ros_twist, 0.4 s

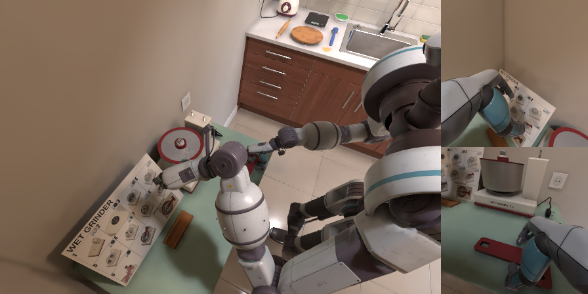R 399 -136 12, 5 41 -91, 99 -11 1, 32, tips 23 22 137, 24 95 139, 8 54 93. L 636 213 364, 49 -30 -82, -55 -84 -2, 45, tips 21 -13 153, 21 -103 155, 9 -54 93. Base. Camera 384 512 1030, 16 -56 -81, -94 -34 4

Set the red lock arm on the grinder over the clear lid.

right_twist: {linear: {x: 0.000, y: 0.000, z: -0.011}, angular: {x: 0.00, y: 0.00, z: 0.00}}
right_gripper: {position: 0.033}
right_thumb: {thumb_x: 0.000, thumb_y: 0.000, thumb_z: 0.000}
right_index: {index_x: 0.000, index_y: 0.000, index_z: 0.000}
right_middle: {middle_x: 0.000, middle_y: 0.000, middle_z: 0.000}
left_twist: {linear: {x: 0.000, y: 0.000, z: 0.000}, angular: {x: 0.00, y: 0.00, z: 0.00}}
left_gripper: {position: 0.045}
left_thumb: {thumb_x: 0.000, thumb_y: 0.000, thumb_z: 0.000}
left_index: {index_x: 0.000, index_y: 0.000, index_z: 0.000}
left_middle: {middle_x: 0.000, middle_y: 0.000, middle_z: 0.000}
cmd_vel: {linear: {x: 0.000, y: 0.000}, angular: {z: 0.000}}
